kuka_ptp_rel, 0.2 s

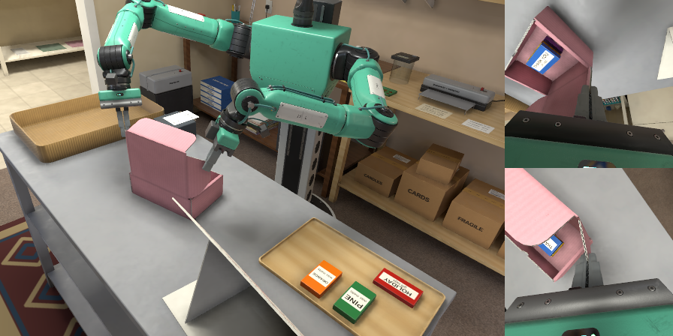R joints 114 40 -119 81 -62 55 -18, 734 -229 1000, 29 34 -90, 76 -65 0, 2. L joints 84 24 -69 76 81 -80 -4, 743 63 1001, 27 -35 -90, 80 60 1, 2. Torso joints 562. Base. Camera 1412 531 1528, -75 -38 -55, -49 87 6

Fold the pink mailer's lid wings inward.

R: PTP_REL {A1 6.31, A2 -2.30, A3 -8.06, A4 7.95, A5 -8.90, A6 -7.19, A7 27.75}
R: GRIP(0.0)
L: PTP_REL {A1 0.16, A2 0.25, A3 -2.15, A4 7.09, A5 -8.90, A6 -0.01, A7 23.40}
L: GRIP(0.0)
